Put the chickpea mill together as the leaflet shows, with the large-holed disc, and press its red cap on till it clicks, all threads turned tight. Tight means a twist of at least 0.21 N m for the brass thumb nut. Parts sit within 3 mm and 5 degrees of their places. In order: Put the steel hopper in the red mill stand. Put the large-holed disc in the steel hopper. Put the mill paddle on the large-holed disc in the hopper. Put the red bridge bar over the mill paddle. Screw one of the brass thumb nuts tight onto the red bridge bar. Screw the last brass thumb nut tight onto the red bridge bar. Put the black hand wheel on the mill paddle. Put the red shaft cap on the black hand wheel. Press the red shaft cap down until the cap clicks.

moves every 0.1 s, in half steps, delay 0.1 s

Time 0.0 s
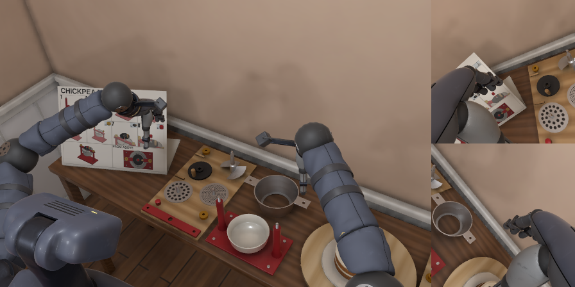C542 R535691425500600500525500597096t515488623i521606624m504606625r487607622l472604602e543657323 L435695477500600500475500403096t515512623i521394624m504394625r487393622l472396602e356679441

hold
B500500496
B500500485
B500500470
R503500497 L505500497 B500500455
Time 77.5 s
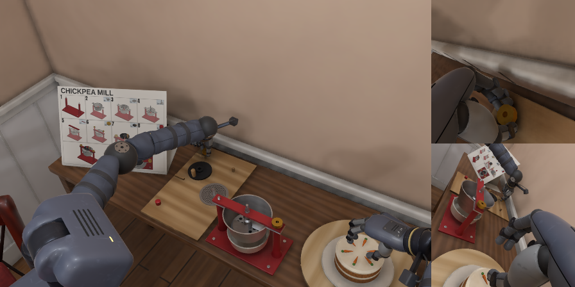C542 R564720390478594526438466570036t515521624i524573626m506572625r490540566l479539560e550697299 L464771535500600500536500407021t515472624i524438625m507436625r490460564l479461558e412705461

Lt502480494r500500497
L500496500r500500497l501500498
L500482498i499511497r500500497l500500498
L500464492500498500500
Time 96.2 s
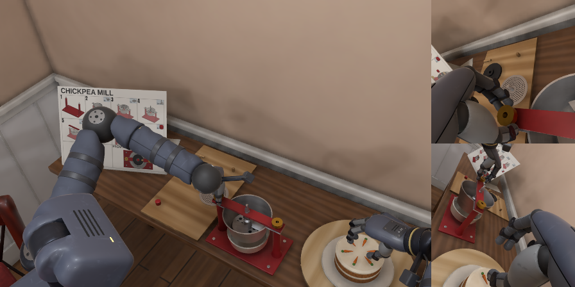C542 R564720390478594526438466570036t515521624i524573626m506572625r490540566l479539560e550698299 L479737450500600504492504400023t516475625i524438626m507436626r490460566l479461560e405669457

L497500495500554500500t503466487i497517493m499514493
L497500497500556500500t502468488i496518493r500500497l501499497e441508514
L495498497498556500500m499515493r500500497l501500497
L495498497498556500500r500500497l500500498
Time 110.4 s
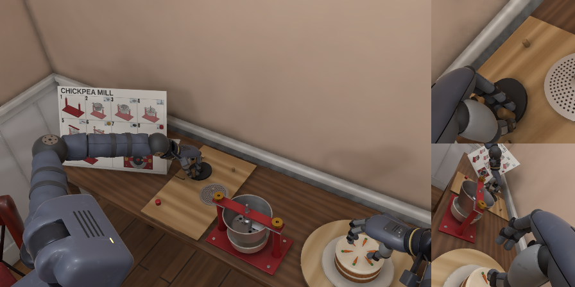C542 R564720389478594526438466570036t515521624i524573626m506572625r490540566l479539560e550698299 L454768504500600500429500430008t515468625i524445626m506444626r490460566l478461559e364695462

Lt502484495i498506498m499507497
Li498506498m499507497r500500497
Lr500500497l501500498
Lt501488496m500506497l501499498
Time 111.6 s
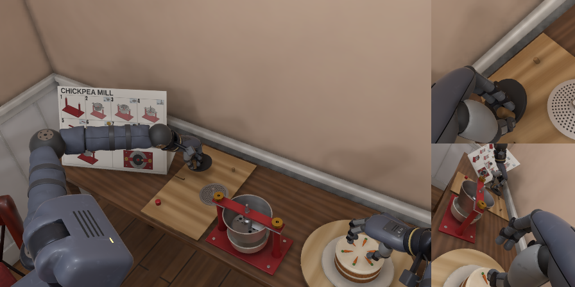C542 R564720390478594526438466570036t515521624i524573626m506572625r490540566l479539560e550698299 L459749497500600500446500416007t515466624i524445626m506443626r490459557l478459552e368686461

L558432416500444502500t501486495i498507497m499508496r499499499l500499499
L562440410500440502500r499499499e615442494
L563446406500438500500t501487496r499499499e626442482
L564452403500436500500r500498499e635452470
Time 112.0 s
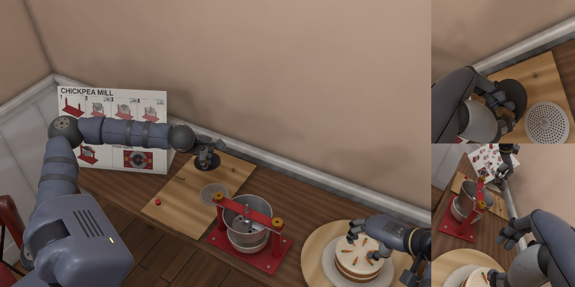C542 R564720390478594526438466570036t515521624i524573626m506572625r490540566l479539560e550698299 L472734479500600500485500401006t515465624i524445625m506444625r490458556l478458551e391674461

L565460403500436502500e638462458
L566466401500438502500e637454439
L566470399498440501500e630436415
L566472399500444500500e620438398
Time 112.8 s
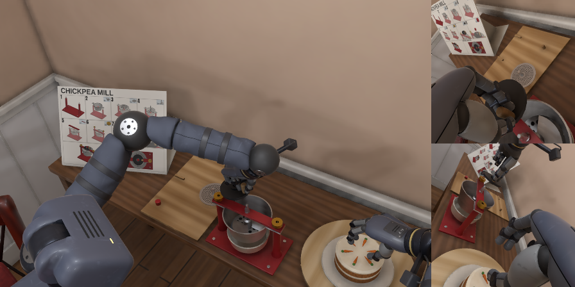C542 R564720389478594526438466570036t515521624i524573626m506572625r490540566l479539560e550698299 L501722438500600501563500422006t515465624i524445625m505444625r490457555l478458551e441662431

L523518465500486500500e536542486
L508512484
hold
hold
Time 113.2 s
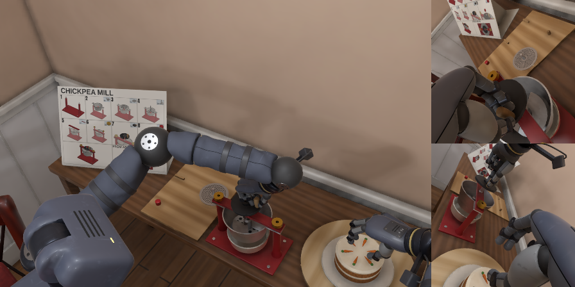C542 R564720390478594526438466570036t515521624i524573626m506572625r490540566l479539560e550698299 L506725431500600500570501429006t515465624i524445625m505444625r490457555l478458551e446668429

hold
L501500502
L503504503502496507500e513500481
L505506505505492514500e527496459
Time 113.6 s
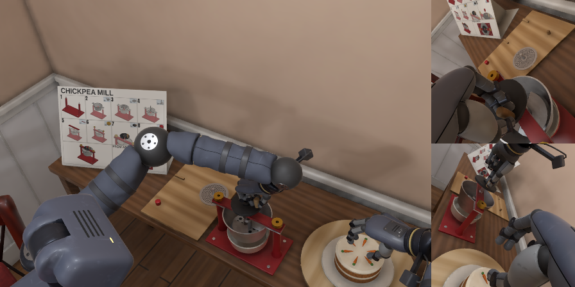C542 R564720389478594526438466570036t515521624i524573626m506572625r490540566l479539560e550698299 L506725431499600500570501429006t515465624i524445625m505444625r490457555l478458551e447668428

L505506503505492512500
L504508501t500487496
L500510502
L498510501
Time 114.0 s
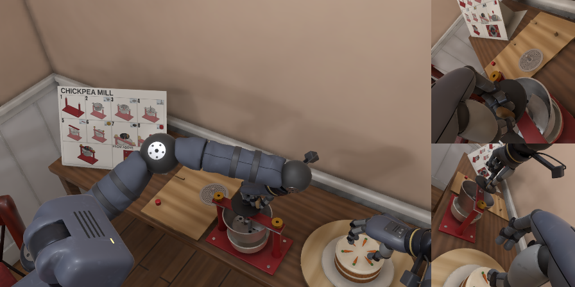C542 R564720389478594526438466570036t515521624i524573626m506572625r490540566l479539560e550698299 L506726432492600503573507432006t515465624i524445625m505444625r490457555l478458551e451668424

L498510500
L500510500
L500508500
L500508500
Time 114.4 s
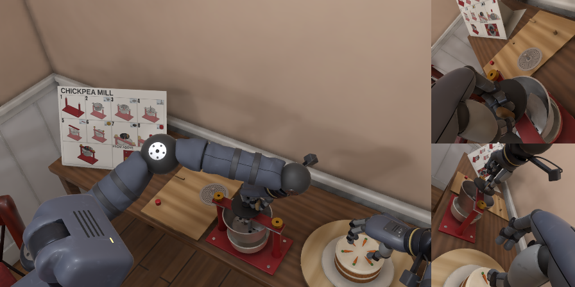C542 R564720389478594526438466570036t515521624i524573626m506572625r490540566l479539560e550698299 L506729432493600503573507432006t514465624i524445625m505444625r490457555l478458551e451669424

L500510500
L500510500
L498510500500502502500e500512506
L498510500e500516510
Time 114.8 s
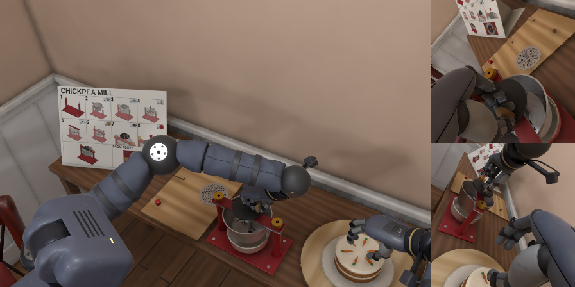C542 R564720389478594526438466570036t515521624i524573626m506572625r490540566l479539560e550698299 L506731432493600503573507432006t514465624i524445625m505444625r490457555l478458551e451671425

L500510500500502500500
L500508500
L500506500500502500500
hold
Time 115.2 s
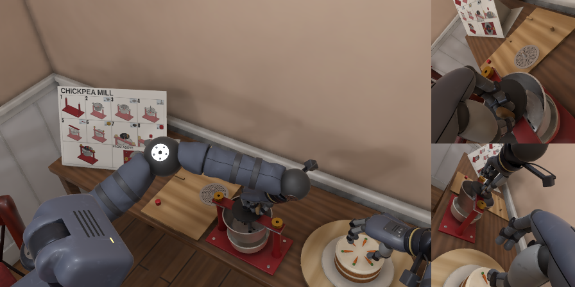C542 R564720389478594526438466570036t515521624i524573626m506572625r490540566l479539560e550698299 L506733432492600503572507431006t514465624i524445625m505444625r490457555l478458551e451673426

hold
Lt500488496
Lt500494498i499503499m500503498
L498498500t500501500i500499500m500499500
L498496500t500501500i500498500m500498500
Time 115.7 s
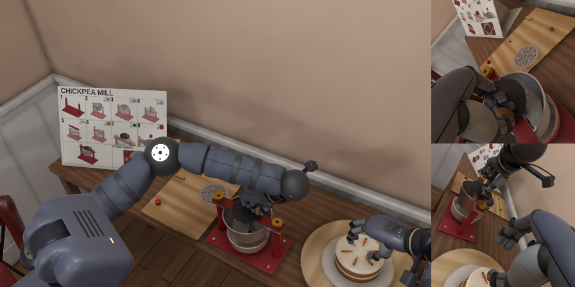C542 R564720389478594526438466570036t515521624i524573626m506572625r490540566l479539560e550698299 L506733432492600503571507430007t514466624i523445625m505444625r490457555l478458551e451673426

L500492500t500502500i500497500m500497500
L500474500t500504500i500496500m500496500e496480491
L498452500t500509500i500490500m500490500r500502502l500501502e492462484
L493440502500504500500t501512500i500486500m500487500r500501504l500501503e484454488
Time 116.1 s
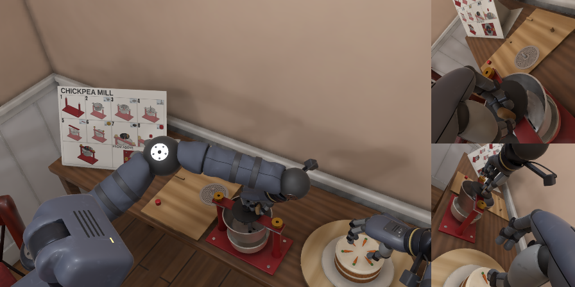C542 R564720390478594526438466570036t515521624i524573626m506572625r490540566l479539560e550698299 L506729432492600502571507430015t514469624i523441625m505439625r490457555l478458551e450669424

L484442508500508500500t501508500r500502507l501502506e475456502
L458462527498516500500m501494500l501501503e451464539
L432486543496524499500m501498500r500500504e422470571
L407510557496536499500r500500502l500500502
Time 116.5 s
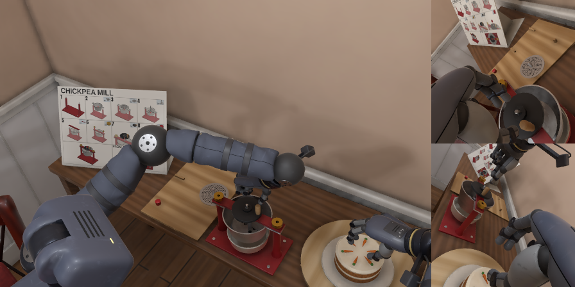C542 R564720389477594526438466570036t515521624i524573626m506572625r490540566l479539560e550698299 L500719435493600503565507424036t515479624i523428625m506427625r490459562l478460556e440660432

L393526564496546499500r500500502
L389540563496554499500r500500502
L392546562496560499500r500500502l500500502e354506579
L392552562496564499500r500501501e343520568
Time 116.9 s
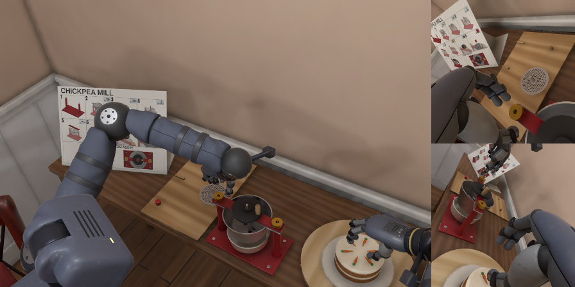C542 R564720389477594526438466570036t515521624i524573626m506572625r490540566l479539560e550698299 L477726448495600502534504406037t515479624i523428625m506427625r490459565l478460558e410659450

L392556562496564499500r500501501e331540557
L394560560496564499500l501501501e321562542
L397562559496564499500e311580523
L397564557497562497500e307596497
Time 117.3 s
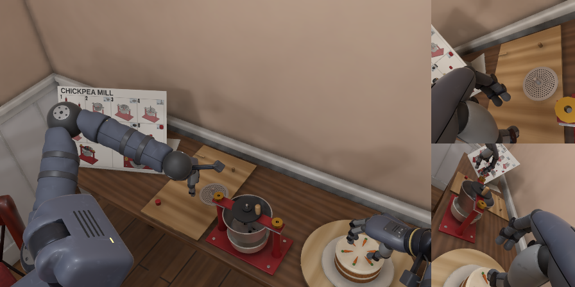C542 R564720390477594526438466570036t515521624i524573626m506572625r490540566l479539560e550698299 L454738461497600501486500401037t515479624i523428625m506427625r490460566l479461560e372671458

L400568555499558498500e315614472
L406572555499550498500e335630452
L413574550499542498500e367618438
L430566542500530498500
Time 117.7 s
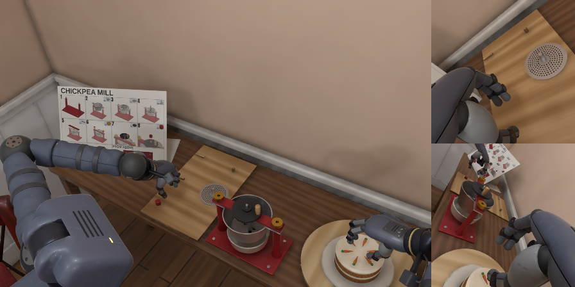C542 R564720389478594526438466570036t515521624i524573626m506572625r490540566l479539560e550698299 L434753472500600499447499415037t515479624i523428625m506427625r490460566l479461560e337696448

L454552526502520500500
L478528513502510500500
hold
hold
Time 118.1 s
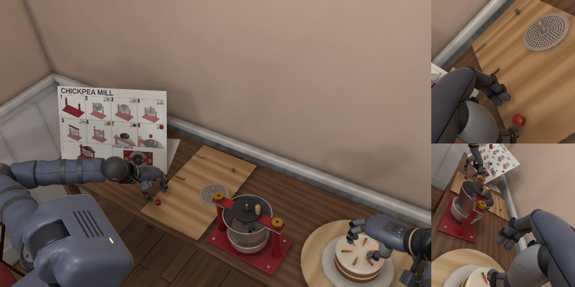C542 R564720389478594526438466570036t515521624i524573626m506572625r490540566l479539560e550698299 L425762477500600500437500423037t515479624i523428625m506427625r490460566l479461560e330702443

hold
L500512498t500496500i500505500m500505500
L500524498
L498530500t500496500i500505500m500505500
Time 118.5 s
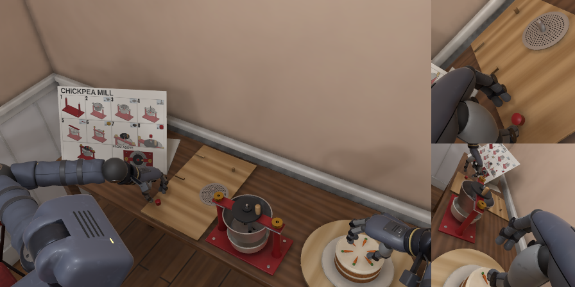C542 R564720389478594526438466570036t515521624i524573626m506572625r490540566l479539560e550698299 L425765477500600500437500422031t515476624i523431625m506431625r490460566l479461560e331702443

L498528500t500496500i500505500m500505500
L500524498i500505500m500505500
L500516498t500497500i500505500m500505500
L500510500t500496500i500505500m500505500
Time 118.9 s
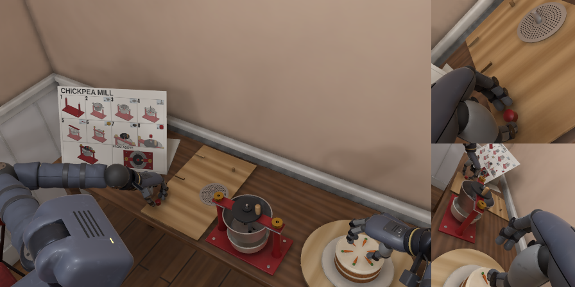C542 R564720389478594526438466570036t515521624i524573626m506572625r490540566l479539560e550698299 L425770477500600500437500422021t515473624i523437625m506436625r490460566l479461560e332702444

Li500505500m500505500
L500502500t500496500i500505500m500505500
Lt500496500i500505500m500506500
Lt500501500i500506500m500501500
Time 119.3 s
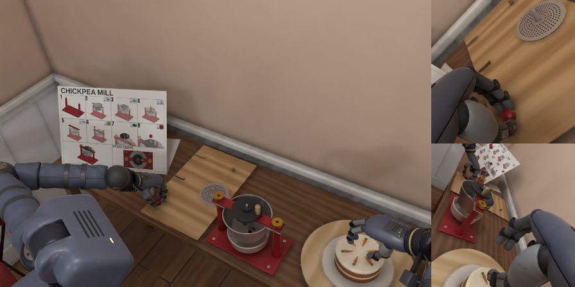C542 R564720389478594526438466570036t515521624i524573626m506572625r490540566l479539560e550698299 L425771477500600500437500422013t515470625i524442626m506441626r490460566l479461560e332701444

Lt500496499i500502499m500502499
Lt501488497i499504498m499505497r500500498l500500498
Lt502482495i499504497m499507496r500500497
Lt501487496i499504498m500505497l501500497
